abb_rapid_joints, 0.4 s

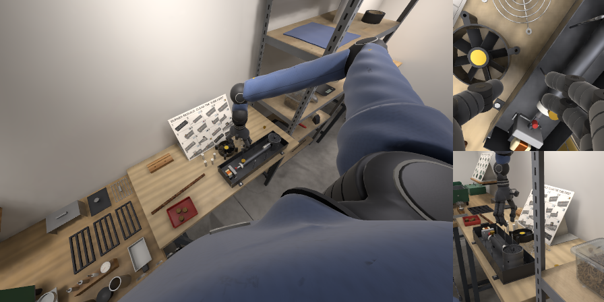R joints 86 54 -111 118 -73 -16 -71, 606 -335 974, 2 -6 -100, -72 -70 3, 51, tips 0 -44 177, 15 30 178, -15 29 178. Torso joints 917. Base. Head -24 55. Camera 123 -38 1722, 52 -23 -82, -41 -91 0
MoveAbsJ [86.1,53.9,-110.8,117.8,-72.6,-15.9,-71.5], vmax, fine, tool0;
g_MoveTo 50.9;
Set_thumb [0.0,-43.7,176.6];
Set_index [15.2,30.4,178.4];
Set_middle [-15.2,29.0,178.4];
Set_torso [917.5];
Set_base [0.0,0.0,0.0];
Set_head [-23.9,54.8];

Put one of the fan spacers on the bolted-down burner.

MoveAbsJ [87.4,45.2,-113.6,117.5,-71.3,-16.1,-54.8], vmax, fine, tool0;
g_MoveTo 25.9;
Set_thumb [0.0,-24.9,176.8];
Set_index [15.2,21.6,178.5];
Set_middle [-15.2,21.9,178.4];
Set_torso [915.5];
